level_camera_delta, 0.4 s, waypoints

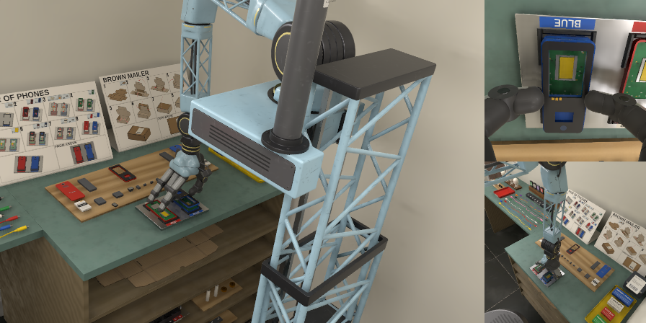R -68 982 1473, -3 100 -3, -72 -5 -69, 40, tips 0 -33 158, 30 118 162, 0 30 160, -30 118 162. Camera 1022, 7 49 87, 99 -13 0

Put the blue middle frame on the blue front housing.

R500511500501500500497t500501500i500500500m500498500r500500500
